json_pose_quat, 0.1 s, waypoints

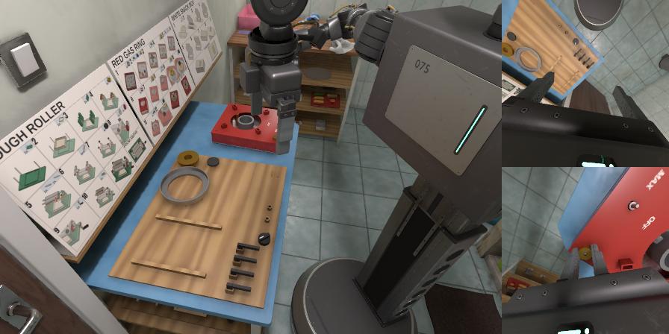R 110 -666 78, 0 0 -100, 96 27 0, 22. L 455 -49 487, 0 0 -100, 0 100 0, 110. Base. Camera 621 331 779, -24 -69 -69, -94 33 0
{"right": {"position": [0.110, -0.666, 0.078], "rotation": [0.001, -0.606, -0.795, 0.000], "gripper": 0.022}, "left": {"position": [0.455, -0.049, 0.487], "rotation": [0.000, 0.000, -1.000, -0.001], "gripper": 0.110}, "base": [0.000, 0.000, 0.000]}

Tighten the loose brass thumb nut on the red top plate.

{"right": {"position": [0.110, -0.665, 0.079], "rotation": [0.001, -0.675, -0.738, 0.000], "gripper": 0.000}, "left": {"position": [0.455, -0.047, 0.487], "rotation": [0.000, 0.000, -1.000, 0.000]}, "base": [0.000, 0.000, 0.001]}
